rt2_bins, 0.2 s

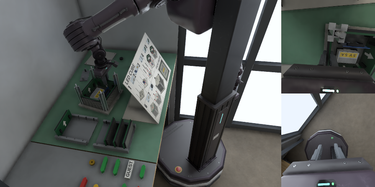R -40 -259 592, 0 0 -100, -100 0 0, 40. L 373 363 887, 0 0 -100, -50 86 0, 11. Base. Camera -521 695 1724, 59 -37 -72, -59 -80 -8

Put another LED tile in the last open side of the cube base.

0 128 128 128 128 128 128 162 128 128 128 128 128 128 199 128 128 128
